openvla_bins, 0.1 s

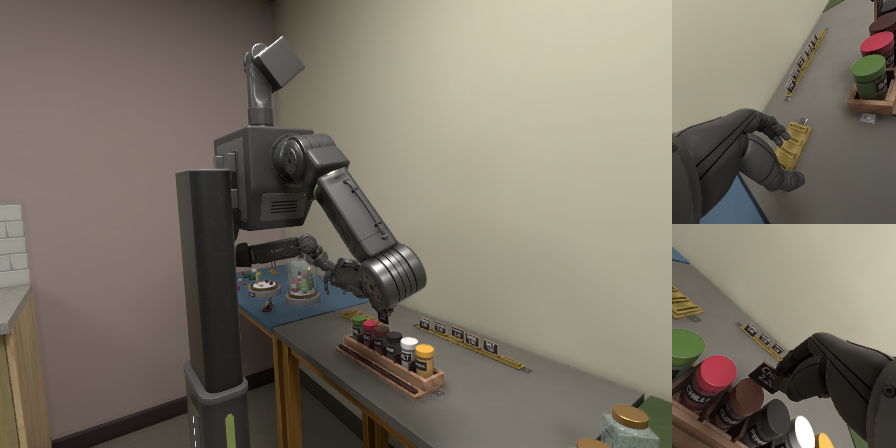R 140 254 1044, 28 92 27, 78 -38 50, 0, tips 13 34 103, 19 44 105, 5 45 105, -8 33 52, -15 29 51. L 1 241 1311, 4 99 11, -100 4 -6, 45, tips 13 -10 105, 20 -68 105, 6 -68 106, -9 -34 55, -18 -33 50. Base. Camera 1341, -3 -99 -11

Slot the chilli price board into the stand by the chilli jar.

117 133 130 127 128 129 0 128 128 128 128 128 128 128 128 128 128 128 128 128 128 128 128 128 128 128 128 128 143 128 128 128 128 128 128 128 128 128 128 128 128 128 128 128 128 128 128
